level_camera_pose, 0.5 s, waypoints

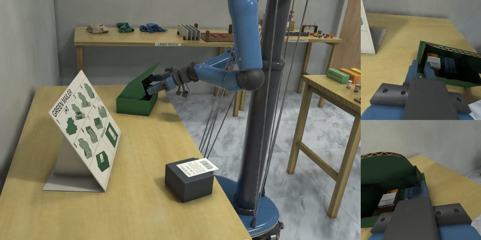R -111 559 1742, -97 21 13, 14 2 99, 2. L -100 546 1522, -86 50 8, 9 -1 100, 21. Base. Camera 671, 3 41 91, 100 -6 0
R472640685403521513514502599002 L475636630414550508509499600021 B500500500

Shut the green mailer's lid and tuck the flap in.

R472640685403522513514503599000 L485614630441581506511500599030 B500499500
